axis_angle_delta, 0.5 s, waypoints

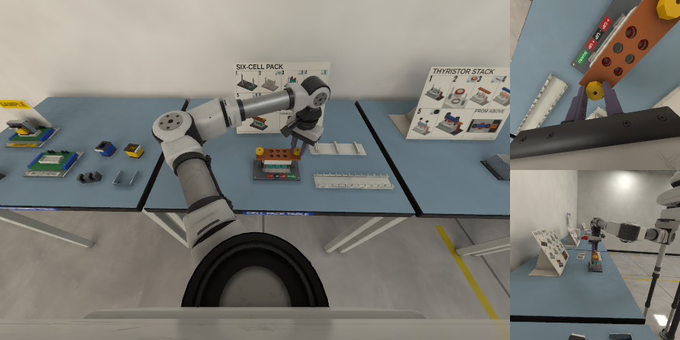R 690 -157 935, 0 0 -100, 64 76 0, 27. Base. Head 0 53. Camera 244 0 1408, 60 0 -80, 0 -100 0

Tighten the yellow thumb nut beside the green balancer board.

position: -0.1 0.0 0.1; rotation: -0.03 -0.01 -1.00 16.4; gripper: 4.2
base: 0.0 0.0 0.0
head: 0.0 -0.1
